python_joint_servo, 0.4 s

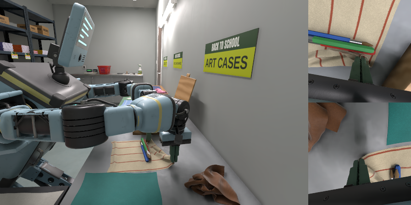R joints 134 28 -101 70 102 -85 -58, 644 -198 38, 1 5 -100, -99 -15 -1, 2. L joints 131 9 -93 79 96 -89 78, 551 -4 34, 0 0 -100, -15 99 0, 2. Torso joints 277. Base. Camera 524 -751 398, 7 97 -23, 100 -6 2
right.servo_j([2.346, 0.496, -1.758, 1.215, 1.781, -1.481, -1.019])
right.gripper.move(0.002)
left.servo_j([2.281, 0.155, -1.621, 1.378, 1.673, -1.557, 1.368])
left.gripper.move(0.002)
torso.move(0.277)
base.move(0.000, 0.000, 0.000)

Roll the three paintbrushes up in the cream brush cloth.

right.servo_j([2.399, 0.519, -1.775, 1.285, 1.821, -1.499, -0.975])
right.gripper.move(0.000)
left.servo_j([2.309, 0.160, -1.610, 1.360, 1.691, -1.591, 1.345])
left.gripper.move(0.000)
